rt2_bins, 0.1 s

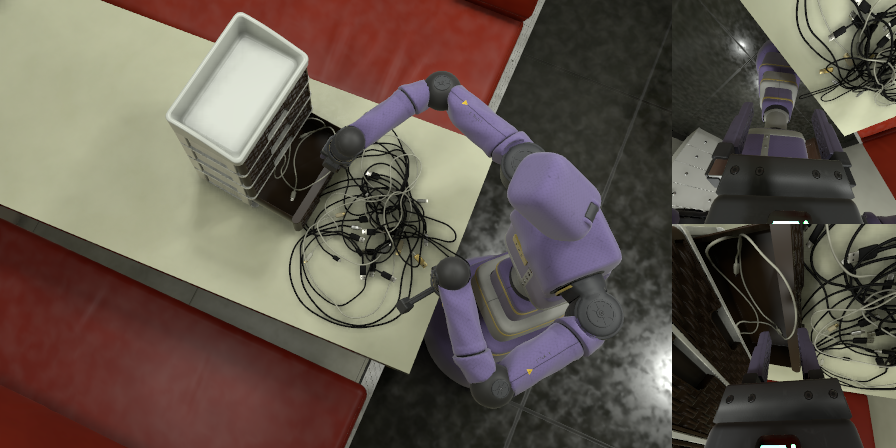R 380 -394 133, 17 -22 -96, -60 75 -28, 31. L 278 -1 233, 0 0 -100, 0 -100 0, 68. Camera 561 243 1883, -8 -27 -96, -94 35 -2

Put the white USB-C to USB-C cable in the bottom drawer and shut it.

0 123 129 118 131 130 128 162 128 128 128 128 128 128 0
